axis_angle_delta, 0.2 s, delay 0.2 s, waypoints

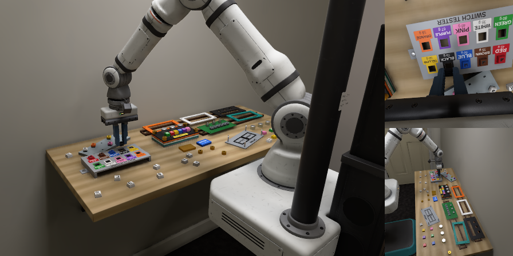R 561 236 56, 1 0 -100, 10 100 0, 14. Camera -328 664 498, 71 -59 -37, -63 -78 3

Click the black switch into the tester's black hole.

position: -0.1 0.0 -0.5; rotation: 0.00 0.00 1.00 3.9; gripper: 0.0
